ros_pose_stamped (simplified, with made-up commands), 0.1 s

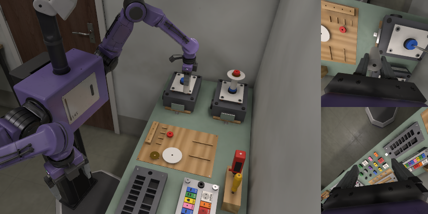R 369 -330 373, 0 0 -100, 29 96 0, 94. L 399 499 241, 1 0 -100, -21 98 0, 35. Base. Camera 814 -606 1092, -35 66 -66, 88 47 1
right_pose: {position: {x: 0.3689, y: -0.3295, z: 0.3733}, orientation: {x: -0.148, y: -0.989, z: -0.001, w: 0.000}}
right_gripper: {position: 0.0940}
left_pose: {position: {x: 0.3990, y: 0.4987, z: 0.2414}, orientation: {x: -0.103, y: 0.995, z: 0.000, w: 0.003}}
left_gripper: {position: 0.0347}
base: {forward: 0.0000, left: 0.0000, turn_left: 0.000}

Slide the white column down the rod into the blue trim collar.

right_pose: {position: {x: 0.3687, y: -0.3294, z: 0.3734}, orientation: {x: -0.147, y: -0.989, z: -0.001, w: 0.000}}
left_pose: {position: {x: 0.3701, y: 0.5530, z: 0.2881}, orientation: {x: -0.104, y: 0.995, z: 0.002, w: 0.001}}
left_gripper: {position: 0.0246}
base: {forward: -0.0001, left: 0.0000, turn_left: 0.000}
